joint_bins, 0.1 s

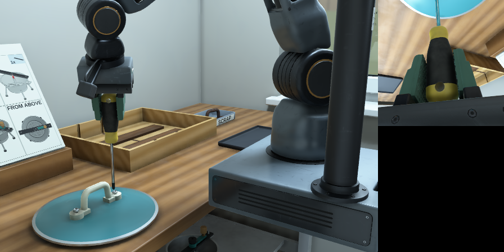R joints -51 15 111 -20 58 -66, 357 276 206, 20 -22 -95, 78 62 2, 32. Torso joints 519. Base. Camera -207 797 368, 56 -79 -25, -81 -58 -1

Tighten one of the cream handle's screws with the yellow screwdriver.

129 122 136 126 113 89 59 128 128 128 128
